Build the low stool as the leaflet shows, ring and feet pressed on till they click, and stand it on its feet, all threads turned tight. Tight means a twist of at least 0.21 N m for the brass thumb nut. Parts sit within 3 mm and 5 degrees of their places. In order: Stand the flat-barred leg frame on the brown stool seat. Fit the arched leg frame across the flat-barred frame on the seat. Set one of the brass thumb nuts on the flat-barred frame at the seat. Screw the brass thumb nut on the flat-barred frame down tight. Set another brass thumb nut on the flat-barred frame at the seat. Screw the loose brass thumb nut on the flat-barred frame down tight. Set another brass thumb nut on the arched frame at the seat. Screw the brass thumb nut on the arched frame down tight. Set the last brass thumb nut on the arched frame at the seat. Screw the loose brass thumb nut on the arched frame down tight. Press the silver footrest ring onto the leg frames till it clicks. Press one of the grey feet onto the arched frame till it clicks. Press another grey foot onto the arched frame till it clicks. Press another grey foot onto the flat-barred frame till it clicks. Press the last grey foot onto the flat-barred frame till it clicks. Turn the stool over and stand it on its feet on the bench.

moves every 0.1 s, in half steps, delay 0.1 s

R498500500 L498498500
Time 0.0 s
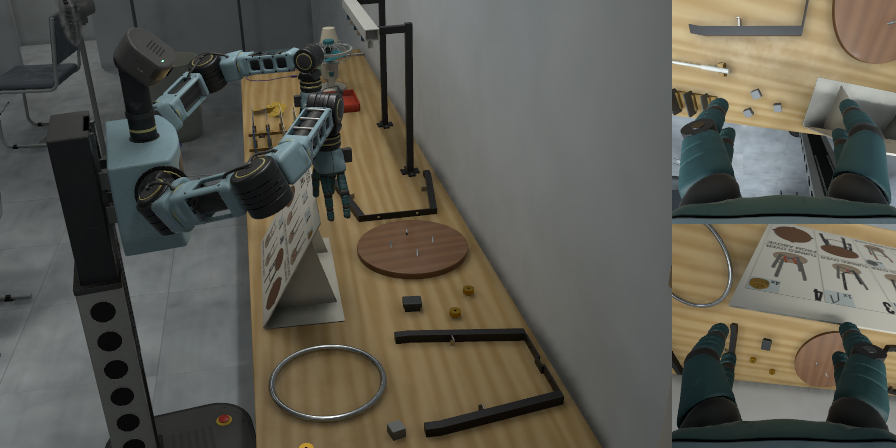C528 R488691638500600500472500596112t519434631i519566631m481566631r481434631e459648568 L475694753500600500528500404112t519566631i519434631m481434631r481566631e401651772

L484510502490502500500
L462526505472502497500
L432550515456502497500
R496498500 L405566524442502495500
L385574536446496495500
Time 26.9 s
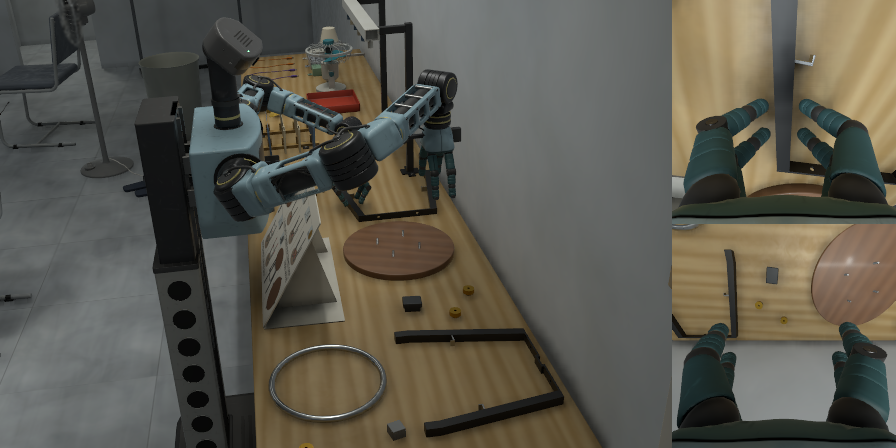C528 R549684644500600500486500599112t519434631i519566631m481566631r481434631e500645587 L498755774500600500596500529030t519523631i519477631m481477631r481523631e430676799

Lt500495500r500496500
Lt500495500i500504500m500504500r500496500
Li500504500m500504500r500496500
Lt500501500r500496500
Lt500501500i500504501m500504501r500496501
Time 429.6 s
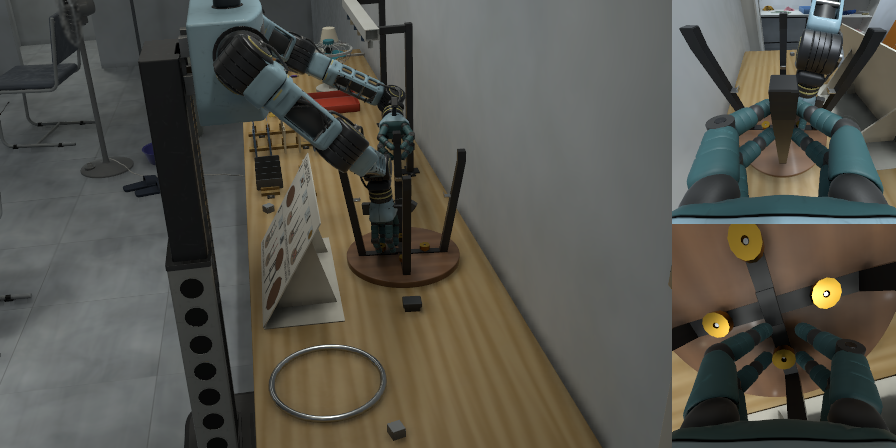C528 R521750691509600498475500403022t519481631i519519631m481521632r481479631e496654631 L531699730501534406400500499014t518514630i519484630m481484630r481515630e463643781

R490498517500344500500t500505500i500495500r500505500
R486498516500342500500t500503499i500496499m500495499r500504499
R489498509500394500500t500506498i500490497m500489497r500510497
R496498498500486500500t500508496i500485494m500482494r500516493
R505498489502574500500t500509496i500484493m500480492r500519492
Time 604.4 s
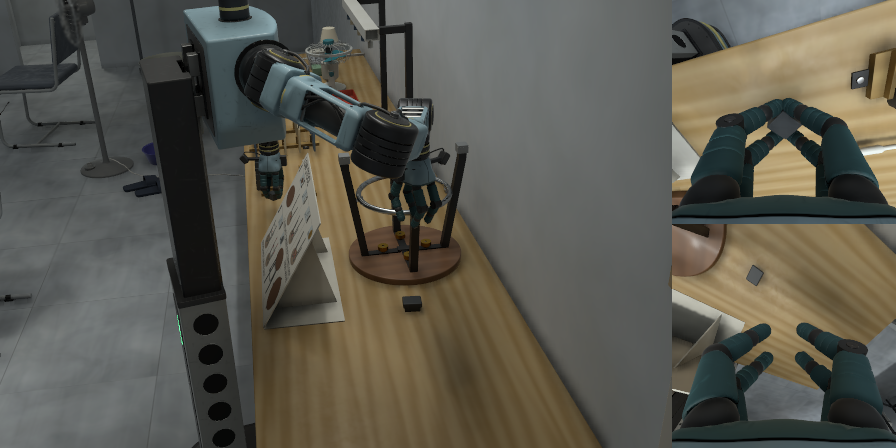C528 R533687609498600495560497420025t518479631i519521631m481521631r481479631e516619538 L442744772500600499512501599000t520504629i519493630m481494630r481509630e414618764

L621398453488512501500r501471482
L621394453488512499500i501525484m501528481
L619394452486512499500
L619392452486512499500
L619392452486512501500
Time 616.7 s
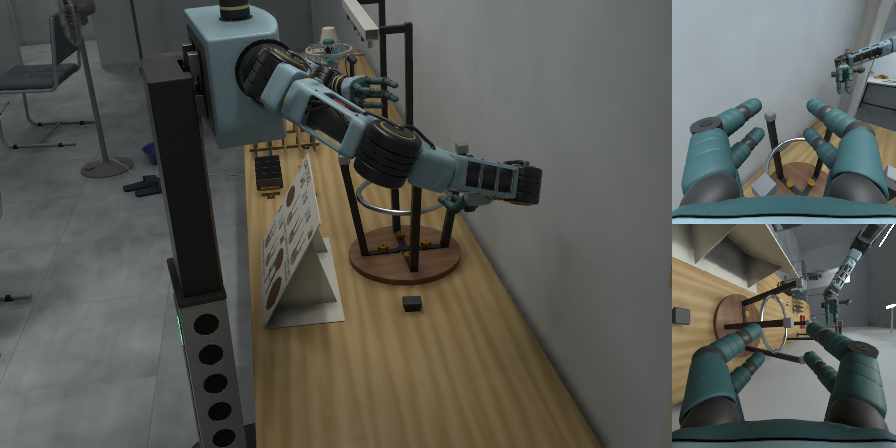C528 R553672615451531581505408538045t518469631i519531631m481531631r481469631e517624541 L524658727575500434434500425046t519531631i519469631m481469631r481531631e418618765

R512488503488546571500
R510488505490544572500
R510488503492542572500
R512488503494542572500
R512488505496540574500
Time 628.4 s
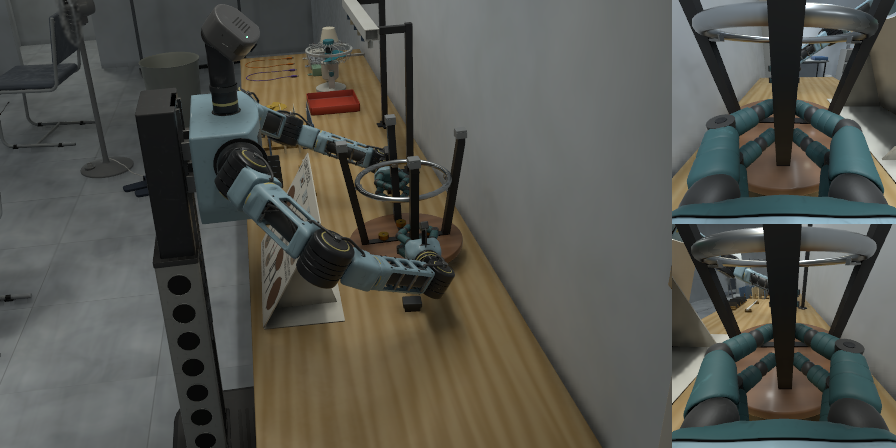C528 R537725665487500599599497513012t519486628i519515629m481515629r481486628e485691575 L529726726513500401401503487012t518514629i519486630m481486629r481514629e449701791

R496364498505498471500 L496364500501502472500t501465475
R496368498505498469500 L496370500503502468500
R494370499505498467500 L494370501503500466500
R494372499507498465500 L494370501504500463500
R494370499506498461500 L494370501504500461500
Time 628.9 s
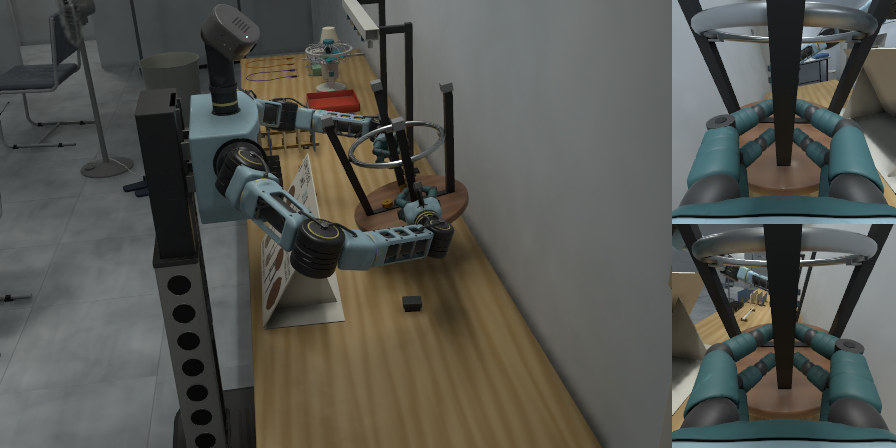C528 R537702665487501599597480513012t519486628i519515629m481515629r481486628e482681569 L529702726513501401403520487012t519514629i519486630m481486629r481514630e447692797

R494368499508498457500 L494368501504502457500
R496366498507500453500 L496366500503502451500
R496366498507500449500 L496366500505502447500
R496370498508498445500 L494368501506500445500
R494378499508498443500 L494376501506500443500
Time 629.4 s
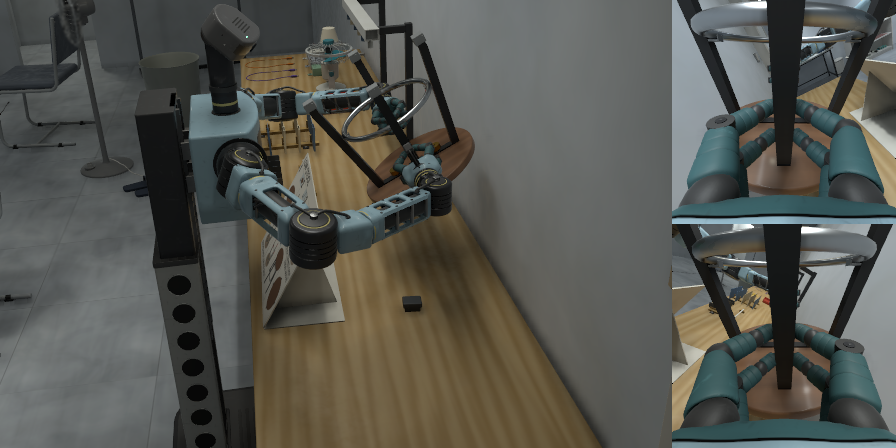C528 R538675665487501599586450512012t519486628i519514629m481514629r481486629e481675566 L530675726513500401414550489012t519514629i519486630m481486629r481515630e448685799

R494386499508498441500 L494386501506500441500
R494396499508500439500t500532479i500453454m500453454r500547453 L494396501506502439500
R494404499510500437500e517478510 L494404501506502437500e535492484
R494412499510498437500 L494412499507500435500
R494420499509498435500 L494420499507500435500
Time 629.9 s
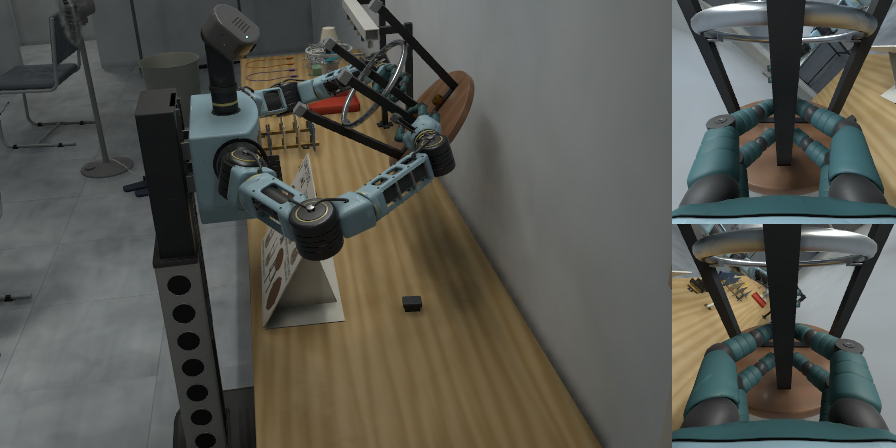C528 R537653665487501599559420509012t519486628i519514629m481514629r481486629e483670567 L530653726513500401441580493012t519515629i519486630m481486629r481515630e452681798

R494430499509498435500 L494430499507500435500
R494440499509500435500 L494442501507502435500
R494450499509500435500 L494450501507502435500
R494456499509500435500 L494456499507500435500
R494462499507498435500 L494462499508500437500
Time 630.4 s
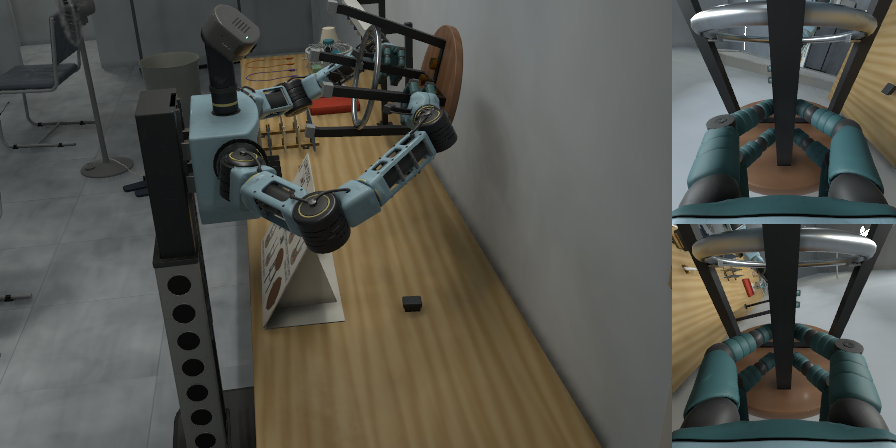C528 R537641665487501599519402503012t519485628i519514629m481514629r481485629e485668569 L530641726513501401482598498012t519515629i519486630m481486629r481515630e457679796

R494470499508498437500 L492468499508500437500
R494478499508500437500 L492476501508502437500
R494486499510500437500 L492484501507502435500
R494490499509500435500 L494490501507500435500t499465476i500548449
R494492499509500435500 L494494501509500435500
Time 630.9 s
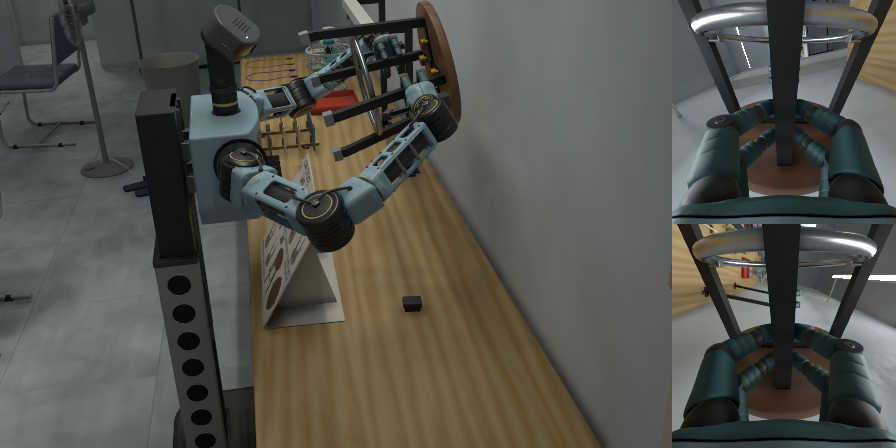C528 R537636665487501599475403498012t519485628i519514629m481514629r481485629e487669570 L530636726513500401525597504012t519515629i519486630m481486629r481515630e460679794

R494494499507500435500 L494494501510500437500
R494494499508500437500r500547451 L492494499510502437500
R494494499508498437500 L492494499508502437500
R494496499508498437500 L494496499507500435500
R494498499507500435500 L494500501507500435500
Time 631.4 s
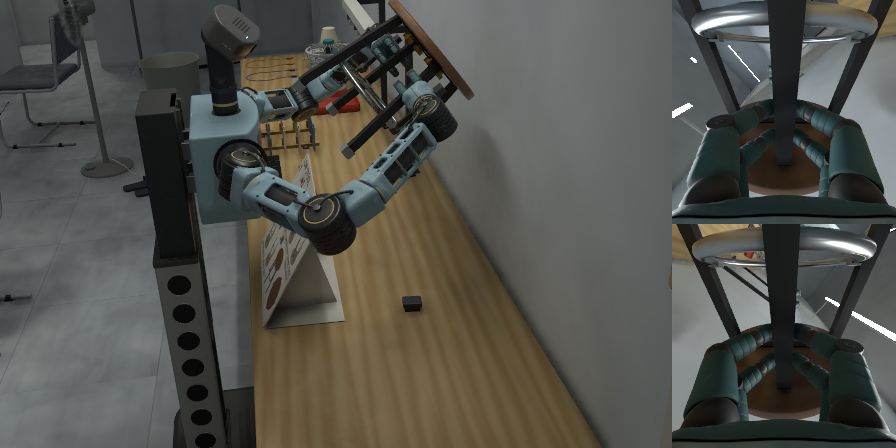C528 R538636665488500599436423492012t519485628i519514629m481514629r481485629e488671571 L530636726513500401564576509012t519515629i519486629m481486629r481515630e462682792

R494504499507500435500 L494504501509500435500
R492508499507500435500 L492508501509500435500
R494514499507500435500 L494512501509500435500
R496524498509500435500 L496524500509500435500
R500536500509500435500 L500536500509500435500
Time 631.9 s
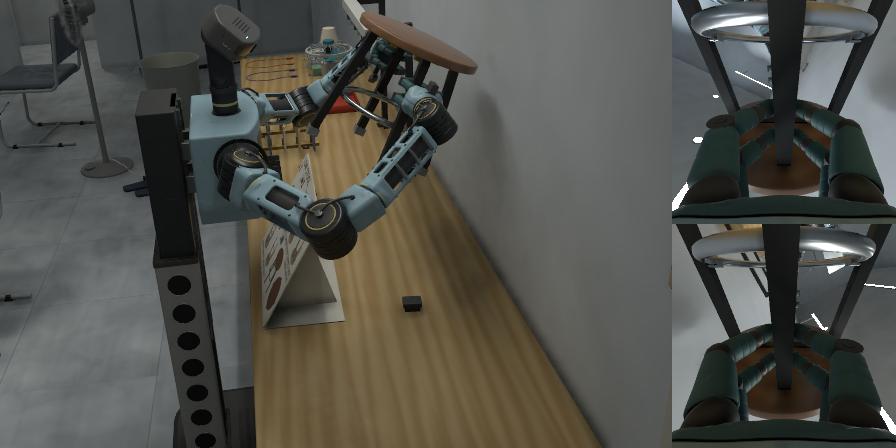C528 R538638665488500599409459489012t519485628i519514629m481514629r481486629e488674572 L530638726513500401591541512012t519515629i519486629m481486629r481515630e463685790

R502556500506500443500e494528501 L502556502508500443500
R502572500505500453500e492528499 L502572502507500453500
R502578500503500468500 L502580502505500467500
R500574500502500480500 L500574500504500479500
R498550498 L498550500
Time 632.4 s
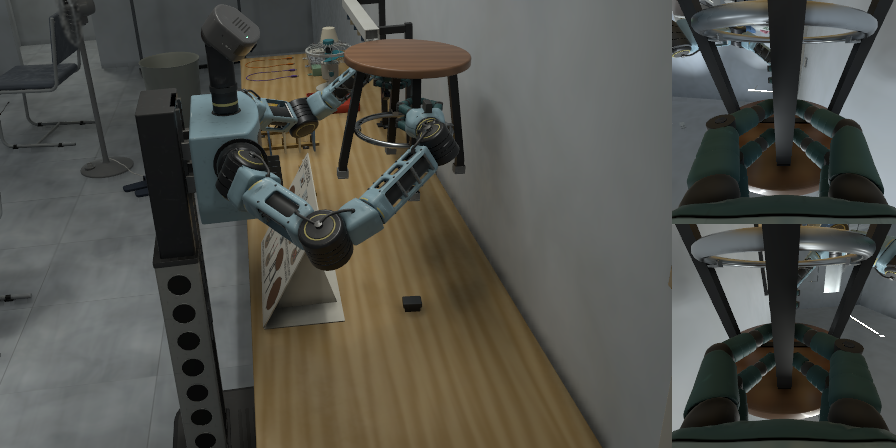C528 R539650665488500599401495488012t519485628i519514629m481514629r481486629e486680571 L531650726513500401599505513012t519515629i519486629m481486629r481514630e461693788

hold
R494504499500500498500 L494506501502500498500
L492498501
hold
hold
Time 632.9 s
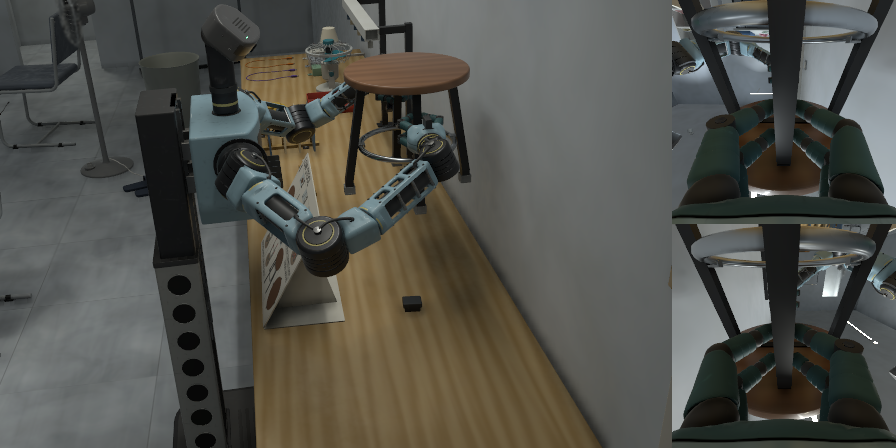C528 R539657665488500599401500488012t519485628i519514629m481514629r481486629e485682571 L532657726513500401599500513012t519515629i519486629m481486629r481514630e459697788

R494496499 L494496501
R492510499 L492508499e499510494
R492528499500498498500 L490528499
R492552499 L490552499t500466477i500548448m500548449r500451449
R492574501 L492574501
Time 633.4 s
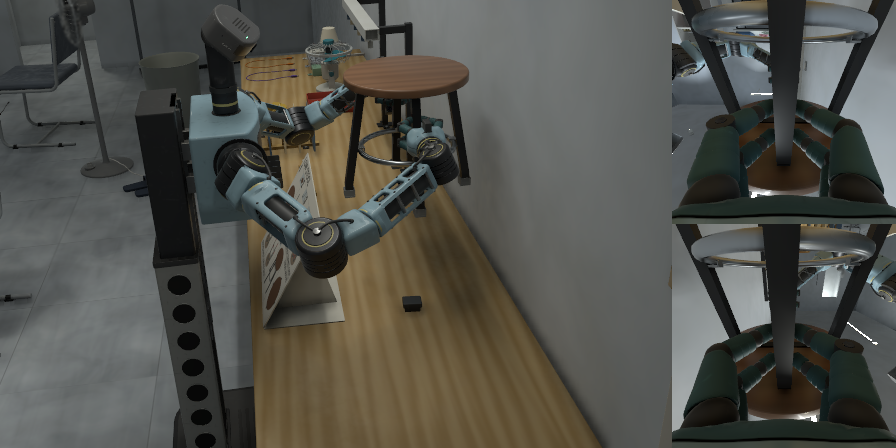C528 R539660665487500599401500487012t519485628i519514629m481514629r481486629e484683571 L531660726513500401599500513012t519515629i519486629m481486629r481514630e458698787

R494586501498500500500 L494586501
R494592501 L494592501
R494592499 L494594499
R492594499 L494594499
R492594499 L494594499502500500500
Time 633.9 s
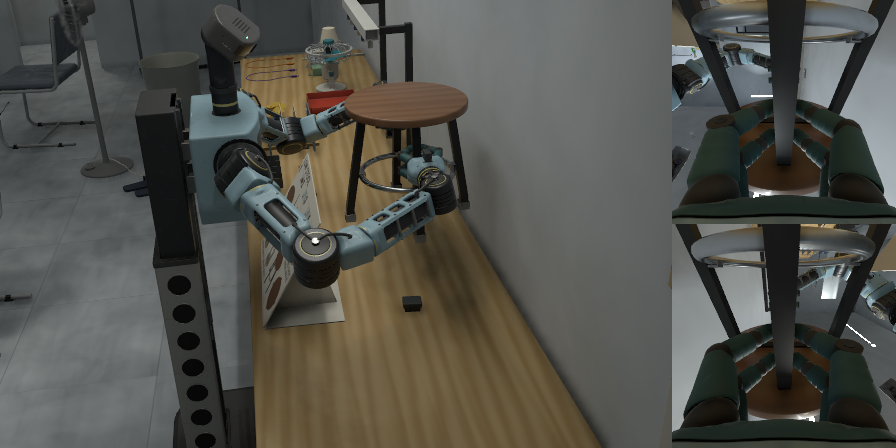C528 R539678665487500599401500487012t519485628i519514629m481514629r481486629e481688570 L531678726513500401599500513012t519515629i519486629m481486629r481515630e452705786

R494594499t499532479i501454454m501454454r501547450 L494594499
R494594501 L494594499
R494592501 L494592501
R494580501 L494580501
R494562501 L494562499
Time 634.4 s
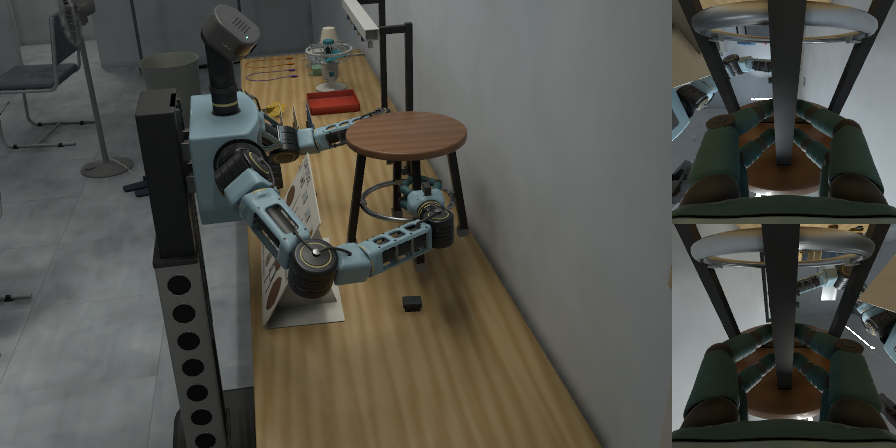C528 R539696665487500599401500487012t518485628i519514629m481514629r481486629e479695572 L531696726513500401599500513012t519515629i519486629m481486629r481514630e448711784

R494536499 L494538499
R494516499
hold
hold
hold
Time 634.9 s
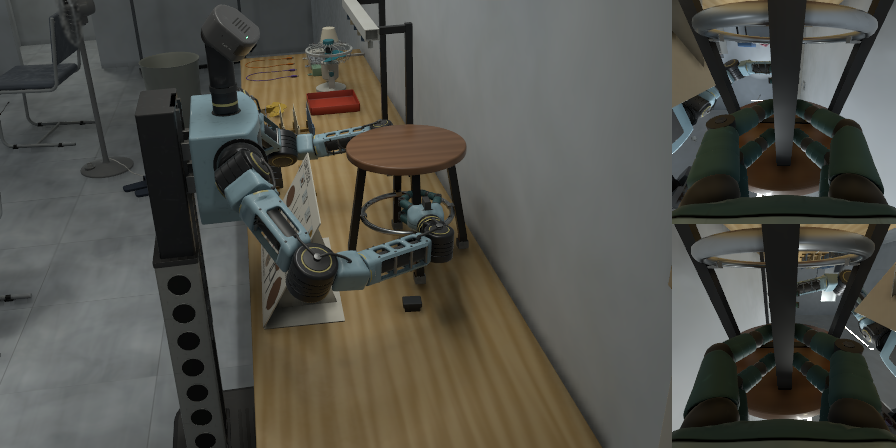C528 R539705665487500599401500487012t518485628i519514629m481514629r481486629e478698573 L531705726513500401599500513012t519515629i519486629m481486629r481515630e447713782

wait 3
R494492499
hold
hold
Rt501531480i501454454m501454454r501547450
hold
hold
R496494498 L494496501
R496498498 L494498501
R496500498 L494502501
R494504499 L496504500
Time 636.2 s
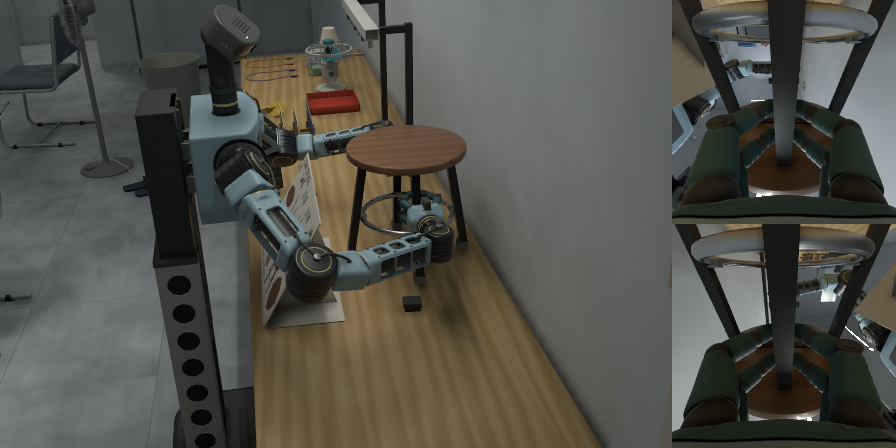C528 R539706665487501599401500487012t519485628i519514629m481514629r481486629e478698573 L531706726513500401599500513012t519515629i519486629m481486629r481515630e446713782

R494506499 L496506500
R494508499 L496508500
R496508498 L494508501
R496508498 L494508501
R496506498 L494506501
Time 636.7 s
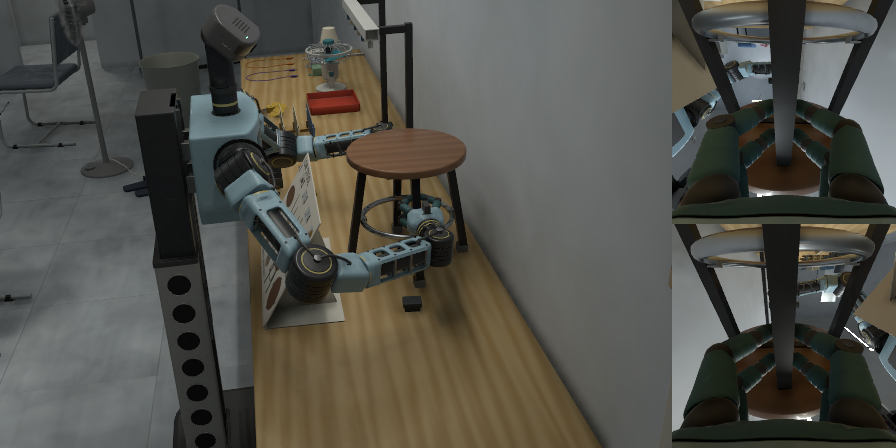C528 R539708665487501599401500487012t519485628i519514629m481514629r481486629e478699574 L531708726513500401599500513012t519515629i519486629m481486629r481515630e446714782

R494506499 L496508500t500466478i500548447
R496492500 L496492500
R496492498
hold
hold
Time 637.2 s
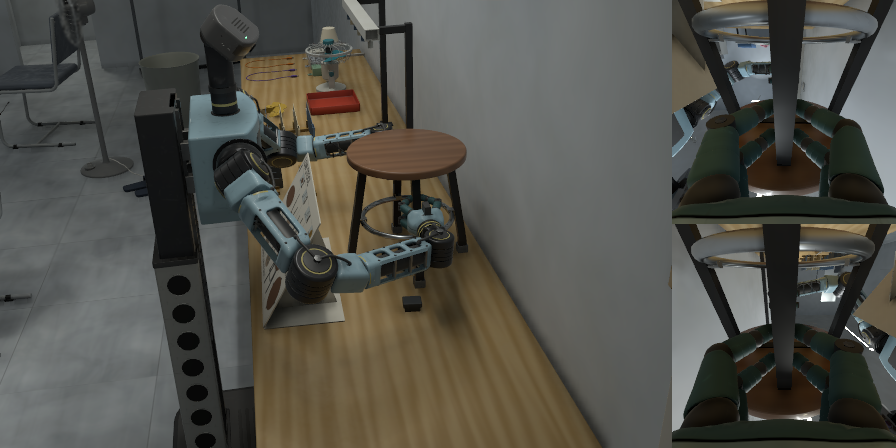C528 R539708665487500599401500487012t519485628i519514629m481514629r481486629e478699574 L531708726513500401599500513012t519515629i519486629m481486629r481515630e447714782

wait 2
R494496499 L494496501
R494502499t499525487i501460469m501460469r501541465 L494502501t500473485i500543464m500542465r500457465
Rt500509497i500484493m500484493r500517492 Lt500490497i500518492m500518492r500482492
Rt500499500i500501500m500501500r500499500 Lt500501500i500499500m500499500r500501500
Rt501497500i500503500m500503500r500497500 Lt500503500i500497500m500497500r500503500
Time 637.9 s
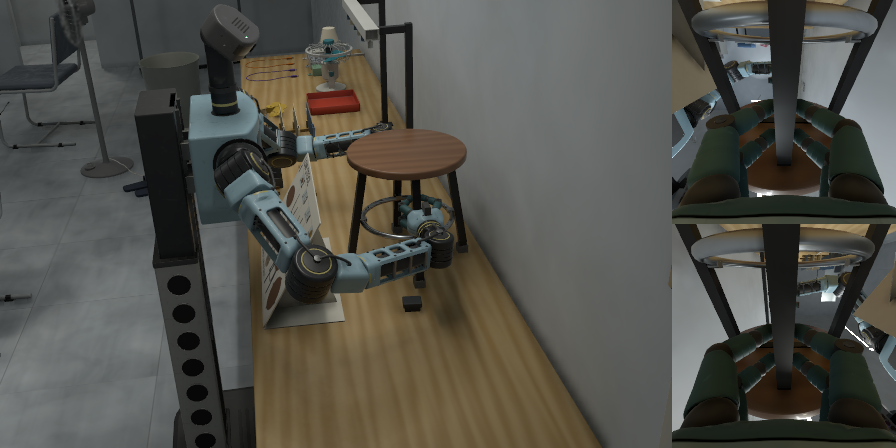C528 R539708665487500599401500487014t518484629i519515629m481515629r481484629e478699574 L531708726513500401599500513014t519516630i519486630m481486629r481516630e446714782

Rt500496500i500505500m500505500r500496500 Lt500504500i500495500m500495500r500504500
Rt500489501i500513501m500513501r500489501 L496502500500500500500t500512500i500486500m500486500r500512500
Rt500486502r500487502 Lt499514501i500487501m500487501r500514500
Rt500490502i500510502m500510502r500490502 L498500500t499509501m500490501r500510501
Rt500497501i500505501m500505501r500495501 Lr500504501
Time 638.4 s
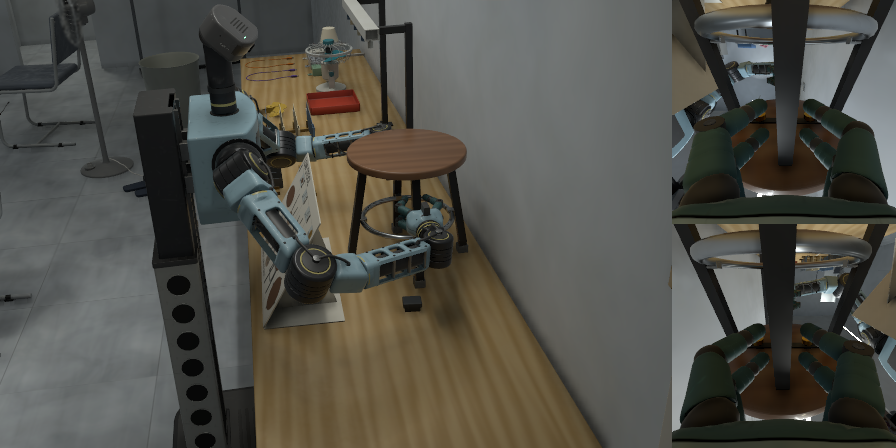C528 R538709664487501599401500487039t519471630i519526630m481526630r481473630e478699574 L530709726513500401599500513040t519529630i519473630m481473630r481528630e446714781

hold
R498498496t500498500i500504500m500504500r500497500 L498498502t500502500i500496500m500496500r500502500
R500498480m500504500 L496498519
R502498460 L492498541
R506498437 L488498564
R508498423 L486498578
